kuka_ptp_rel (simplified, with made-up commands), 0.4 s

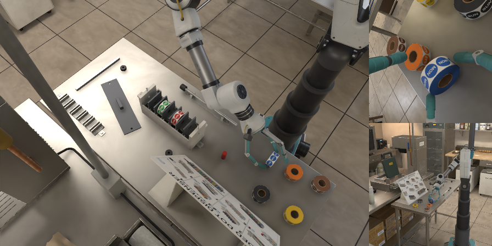R joints 37 59 -88 105 -72 17 -73, 361 -29 47, 16 75 -64, -13 -63 -77, 78, tips 0 -46 200, 39 23 199, -39 23 199. Torso joints 537. Base. Camera 855 -136 998, -43 -22 -88, -48 87 1

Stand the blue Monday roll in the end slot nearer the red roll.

PTP_REL {A1 1.30, A2 -0.30, A3 -0.80, A4 0.08, A5 -1.47, A6 0.36, A7 1.84}
GRIP(57.9)
SET_thumb({thumb_x 0.0, thumb_y 12.0, thumb_z 0.0})
SET_index({index_x -10.5, index_y -6.3, index_z 0.2})
SET_middle({middle_x 10.8, middle_y -5.5, middle_z 0.2})
